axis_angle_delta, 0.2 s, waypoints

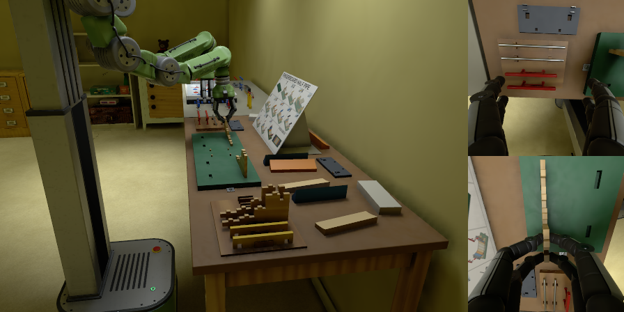R 482 158 878, 6 0 -100, -100 -1 -6, 2, tips 19 -8 145, 18 10 146, -18 9 146, -18 -8 145. L 422 360 927, 0 0 -100, 1 -100 0, 126, tips 18 74 147, 18 -74 147, -18 -74 147, -18 74 147. Base. Camera 307 -1208 1259, 14 92 -37, 99 -15 0

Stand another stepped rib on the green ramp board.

right position: 0.9 0.0 -0.3; rotation: -0.01 1.00 0.00 4.4; gripper: 0.0; thumb: 0.0 2.9 -1.9; index: 0.0 -4.3 -3.3; middle: 0.0 -4.4 -3.4; ring: 0.0 4.1 -3.2
left position: 0.0 0.0 0.0
base: 0.0 0.0 0.0
